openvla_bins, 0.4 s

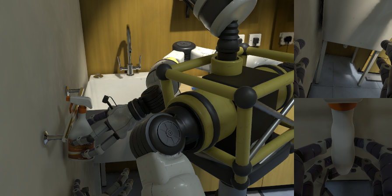R -257 175 1126, -85 50 13, -9 -38 92, 47, tips 29 -36 234, 29 36 234, -29 37 234, -29 -38 234. L -197 385 1282, 5 -32 94, 96 -24 -13, 202, tips 29 117 235, 29 -117 234, -29 -117 234, -29 117 234. Camera 1474, -3 -92 -39

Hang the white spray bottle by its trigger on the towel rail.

127 135 131 128 128 128 40 128 128 128 128 128 128 128 128 128 128 128 128 128 128 128 128 128 128 255 128 128 128 128 128 128 128 128 128 128 128 128
